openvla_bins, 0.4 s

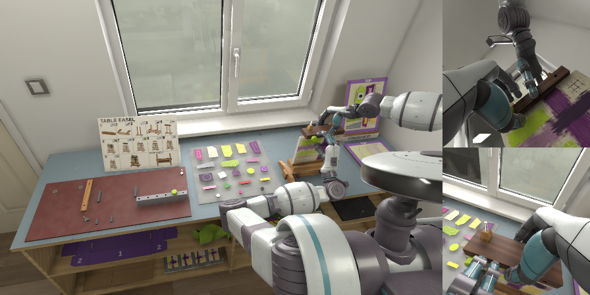R 501 -87 1299, -35 75 56, -23 -65 73, 54, tips 21 15 153, 29 89 155, 6 89 154. L 466 -34 1252, -24 -59 77, -17 81 57, 36, tips 21 -29 153, 34 -85 154, 9 -86 154. Base. Camera 1112, 2 -75 -67

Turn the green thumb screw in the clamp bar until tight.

128 128 128 128 128 128 83 128 128 128 128 128 128 128 128 128 93 131 120 128 128 128 77 128 128 128 128 128 128 128 127 128 128 128 128
